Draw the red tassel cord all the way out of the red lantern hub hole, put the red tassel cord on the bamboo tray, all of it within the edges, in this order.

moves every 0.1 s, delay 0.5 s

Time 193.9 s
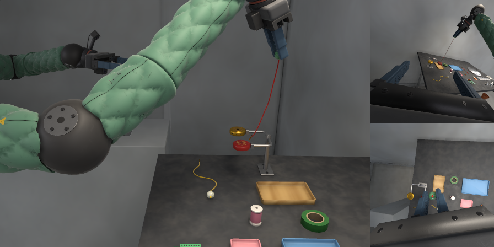C522 R559541453540591512528501404019e455555373 L455565541593507463464490407110e308588638

R498516498500501501500
R498509498
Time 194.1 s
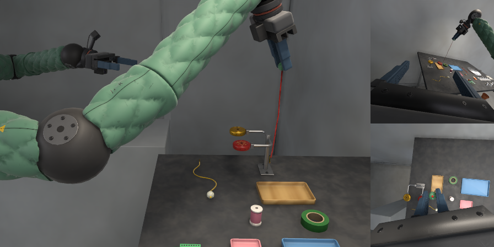C522 R560548451539591511527500404019e455558371 L455565541593507463464490407110e308588638

R499503499
hold
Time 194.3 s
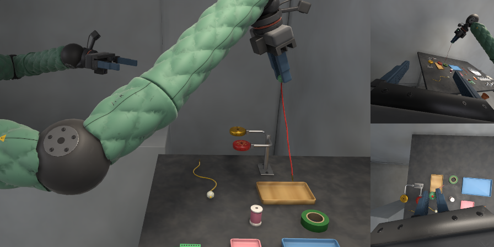C522 R560555450539592510526500404019e455563370 L455565541593507463464490407110e308588638

hold
hold
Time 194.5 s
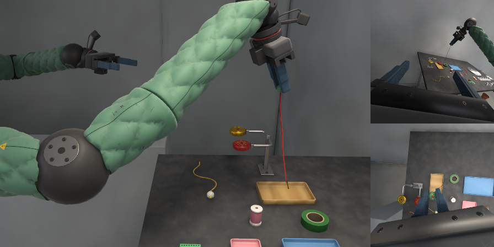C522 R560561450538592510526500403019e454566369 L455565541593507463464490407110e308588638

hold
hold
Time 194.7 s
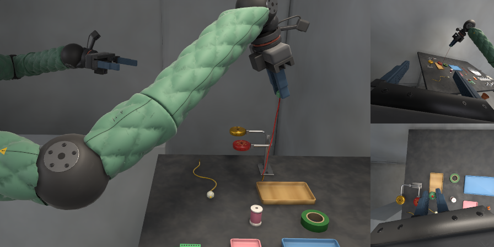C522 R560563450538592510525500403019e454567369 L455565541593507463464490407110e308588638

R498498499
hold
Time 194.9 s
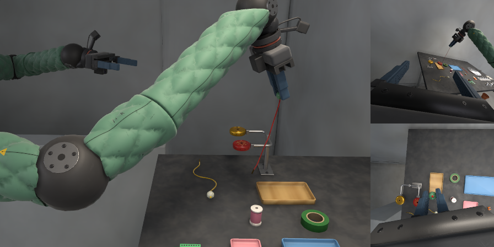C522 R560564450538592510525500403019e454567369 L455565541593507463464490407110e308588638

hold
hold
